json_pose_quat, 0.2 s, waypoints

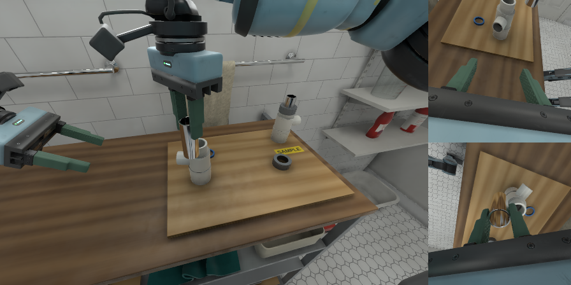R 477 -32 219, -1 1 -100, 85 52 0, 31. L 533 175 153, -1 -82 -57, -100 2 0, 73. Base. Camera 231 -20 371, 77 -18 -61, -23 -97 0
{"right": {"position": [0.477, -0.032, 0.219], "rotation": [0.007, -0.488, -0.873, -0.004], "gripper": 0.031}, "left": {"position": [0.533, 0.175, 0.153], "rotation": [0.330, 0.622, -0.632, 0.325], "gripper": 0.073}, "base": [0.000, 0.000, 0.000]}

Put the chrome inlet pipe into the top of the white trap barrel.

{"right": {"position": [0.515, -0.046, 0.227], "rotation": [0.004, -0.488, -0.873, -0.004], "gripper": 0.000}}
